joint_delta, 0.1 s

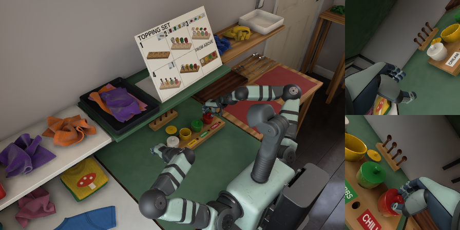R joints 149 50 45 114 51 0 -36, 524 -241 86, 10 2 -100, 99 14 10, 26, tips 14 20 104, 19 58 106, 4 58 105, -11 54 102. L joints 149 48 70 136 72 7 -7, 447 169 134, 25 -3 -97, -96 9 -26, 45, tips 13 -11 105, 18 -68 105, 3 -68 105, -10 -69 102. Torso joints 503. Base. Camera -198 677 1165, 54 -49 -69, -68 -74 -1

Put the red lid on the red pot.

R514502503498503492495503t499496500i499499500m500500500r500504500 L500500500500500500500499t500501500i500500500m500499500r500500500 B500500500
